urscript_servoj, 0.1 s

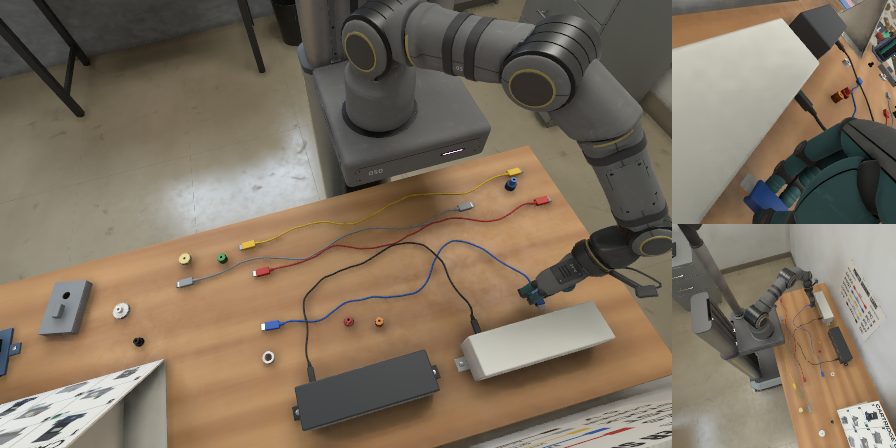R joints -33 70 8 69 142 -72 -30, 455 196 47, 0 0 -100, 0 -100 0, 12, tips 13 27 104, 18 51 105, 3 52 105. Torso joints 585. Base. Camera 591 -180 769, -49 5 -87, 25 96 -8
servoj([-0.5837, 1.2184, 0.1318, 1.2064, 2.4808, -1.2502, -0.5291])
rq_move(218)
set_thumb([0.013, 0.027, 0.104])
set_index([0.018, 0.051, 0.105])
set_middle([0.003, 0.052, 0.105])
set_torso([0.585])
set_base([0.000, 0.000, 0.0000])

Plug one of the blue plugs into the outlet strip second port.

servoj([-0.5776, 1.2318, 0.1314, 1.1760, 2.4796, -1.2608, -0.5450])
rq_move(255)
set_thumb([0.015, 0.043, 0.099])
set_index([0.017, 0.041, 0.101])
set_middle([0.004, 0.045, 0.102])
